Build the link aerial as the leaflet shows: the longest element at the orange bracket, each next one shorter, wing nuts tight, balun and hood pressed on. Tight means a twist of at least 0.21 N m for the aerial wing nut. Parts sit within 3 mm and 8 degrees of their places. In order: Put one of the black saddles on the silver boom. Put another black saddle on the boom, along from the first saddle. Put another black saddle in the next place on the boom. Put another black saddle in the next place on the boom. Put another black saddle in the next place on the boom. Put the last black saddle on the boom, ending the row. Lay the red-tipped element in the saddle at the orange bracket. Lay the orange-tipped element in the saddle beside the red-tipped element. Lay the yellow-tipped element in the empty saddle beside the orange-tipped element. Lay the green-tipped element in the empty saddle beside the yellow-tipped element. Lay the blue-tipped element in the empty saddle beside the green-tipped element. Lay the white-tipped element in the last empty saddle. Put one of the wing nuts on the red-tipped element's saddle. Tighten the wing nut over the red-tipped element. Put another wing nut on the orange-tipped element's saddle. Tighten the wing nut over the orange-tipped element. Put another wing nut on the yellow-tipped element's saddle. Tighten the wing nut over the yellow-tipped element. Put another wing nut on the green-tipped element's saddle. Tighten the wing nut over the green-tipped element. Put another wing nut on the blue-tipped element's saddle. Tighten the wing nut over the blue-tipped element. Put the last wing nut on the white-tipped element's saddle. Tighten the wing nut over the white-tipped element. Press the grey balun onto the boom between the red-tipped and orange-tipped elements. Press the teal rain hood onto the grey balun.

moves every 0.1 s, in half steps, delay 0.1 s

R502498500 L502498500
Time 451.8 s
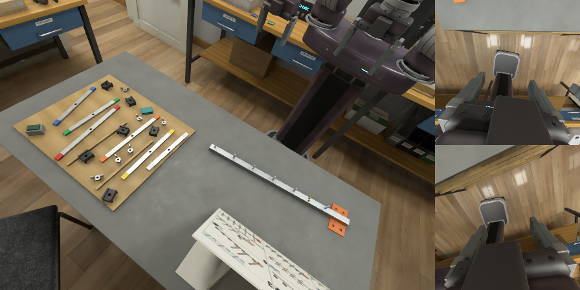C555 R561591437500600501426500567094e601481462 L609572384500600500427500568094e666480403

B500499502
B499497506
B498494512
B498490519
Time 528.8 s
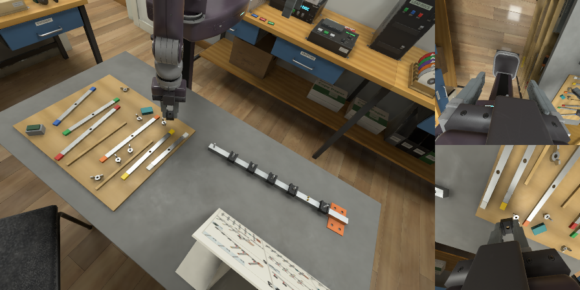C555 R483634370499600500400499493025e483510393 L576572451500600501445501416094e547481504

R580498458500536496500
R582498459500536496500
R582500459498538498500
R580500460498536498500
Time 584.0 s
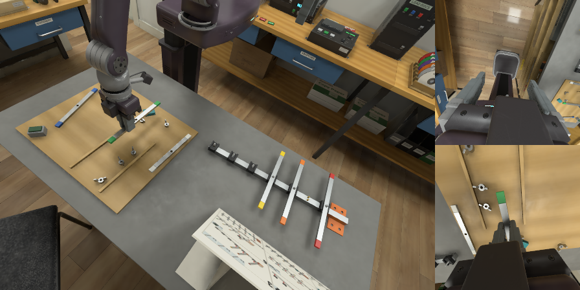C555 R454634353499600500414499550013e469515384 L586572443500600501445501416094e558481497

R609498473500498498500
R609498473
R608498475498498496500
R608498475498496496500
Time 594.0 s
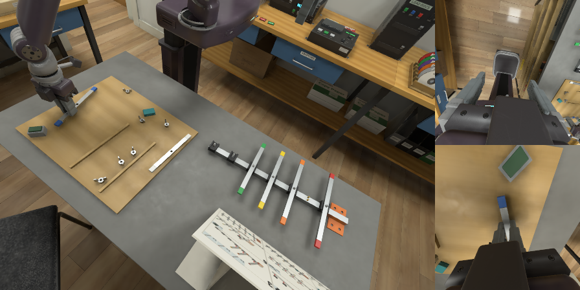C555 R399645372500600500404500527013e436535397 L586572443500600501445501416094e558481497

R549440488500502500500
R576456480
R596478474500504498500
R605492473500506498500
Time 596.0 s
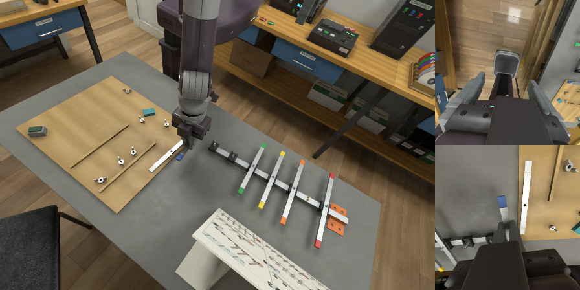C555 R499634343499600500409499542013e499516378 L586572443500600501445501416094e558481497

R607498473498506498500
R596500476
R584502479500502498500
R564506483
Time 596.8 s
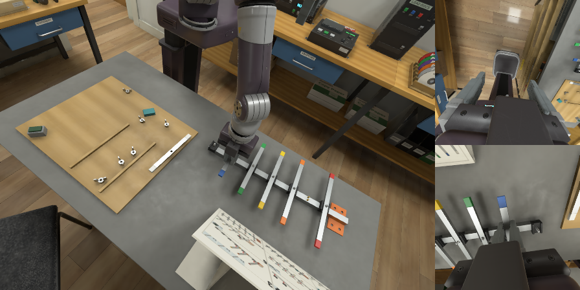C555 R531637334499600500411499546013e518523374 L586572443500600501445501416094e558481497

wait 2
R500498502
hold
R498498504
hold
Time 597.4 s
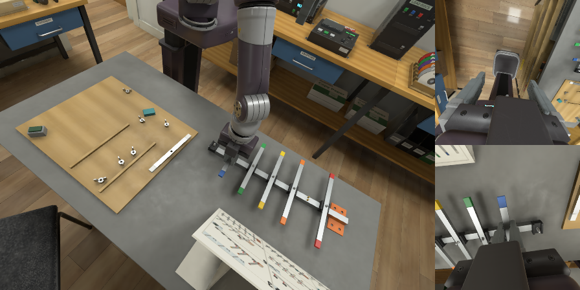C555 R531637334500600500411500546013e518524374 L586572443500600501445501416094e558481497

hold
hold
R500500502
R500502504
R500504504
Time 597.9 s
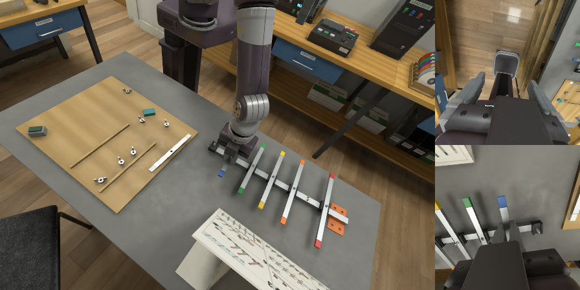C555 R531638334500600500411500546013e518524374 L586572443500600501445501416094e558481497

R500506504
R500508502
R500508502
R500498502
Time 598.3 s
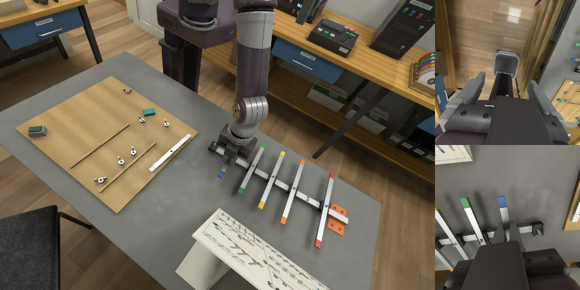C555 R531639334500600500411500546013e518525374 L586572443500600501445501416094e558481497

R498492504
hold
hold
hold
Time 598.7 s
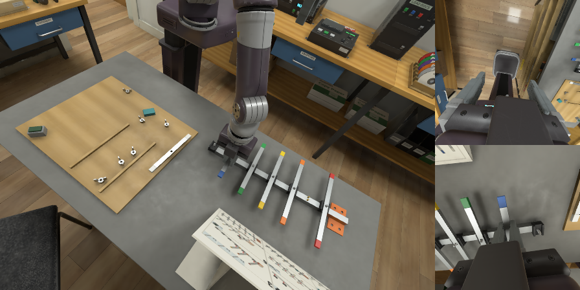C555 R531639334500600500411500546013e518525374 L586572443500600501445501416094e558481497

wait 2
R502494502
hold
R500498502
R498504502
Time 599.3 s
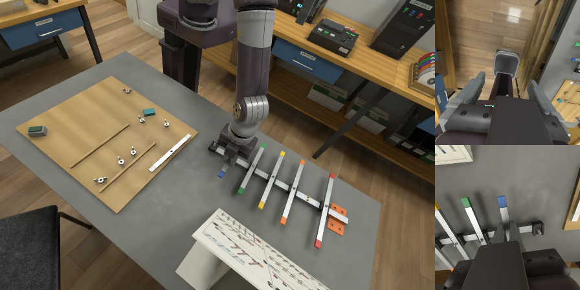C555 R531639334500600500411500546013e518525374 L586572443500600501445501416094e558481497

R500508502
R500508504
R500508504
R498506502
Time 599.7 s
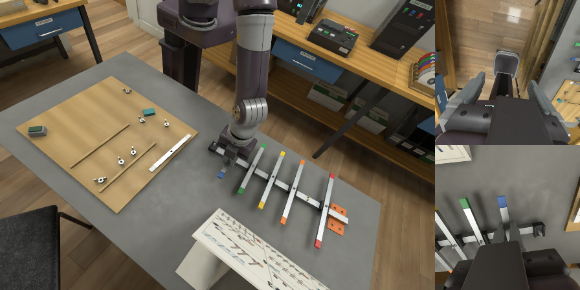C555 R531640334500600500411500546013e518526373 L586572443500600501445501416094e558481497

R498506502
R500506502
R500506504
R500504504
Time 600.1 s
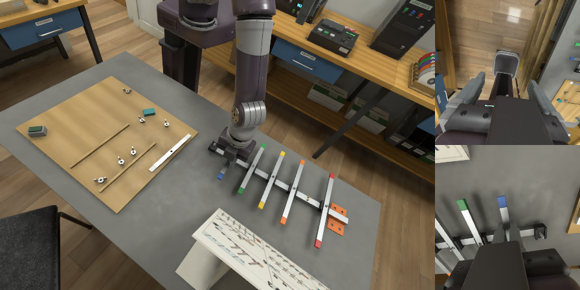C555 R531642334500600500411500546013e518528373 L586572443500600501445501416094e558481497

R500502502
hold
hold
R500498502
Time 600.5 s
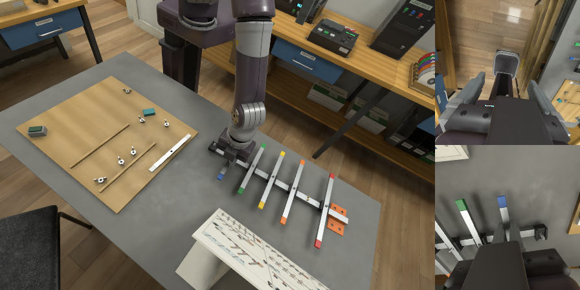C555 R531643334500600500411500546013e518528372 L586572443500600501445501416094e558481497

hold
hold
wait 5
R500498504500500500515
hold
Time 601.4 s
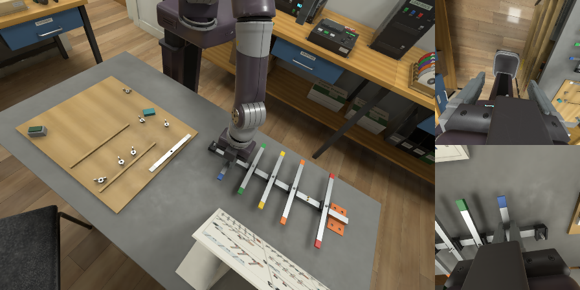C555 R531643334500600500411500546013e518528372 L586572443500600501445501416094e558481497

hold
hold
R500496502
R498486502
R498474502
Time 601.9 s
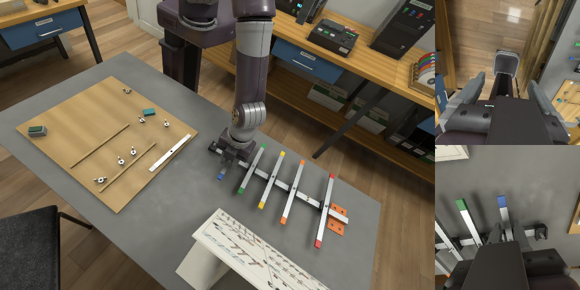C555 R531643334500600500411500546028e519528372 L586572443500600501445501416094e558481497

R478470504500502498503
R449472506500504500500
R423480506498504500500
R407490506500506500500
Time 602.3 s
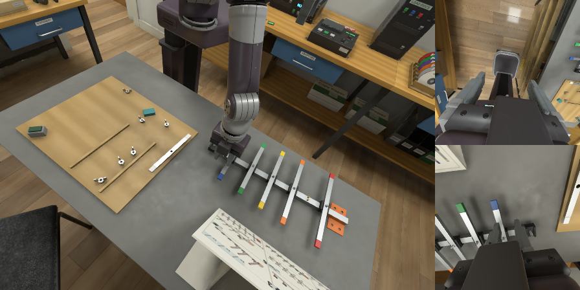C555 R524637335500600500412500548031e515523374 L586572443500600501445501416094e558481497

R403496508500508500500
R403498506500508502500
R403498506500506502500
R403500508500506502500
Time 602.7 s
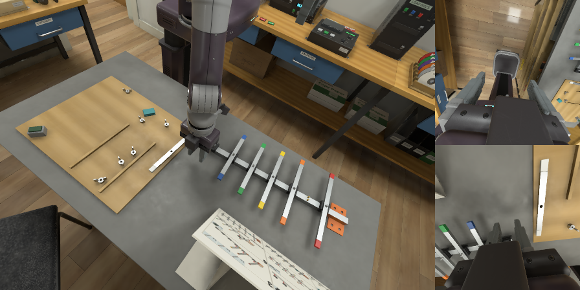C555 R503636336501600500415501552031e502520374 L586572443500600501445501416094e558481496

R411502509500506502500
R423504508500506502500
R443510505
R464516503500502502500
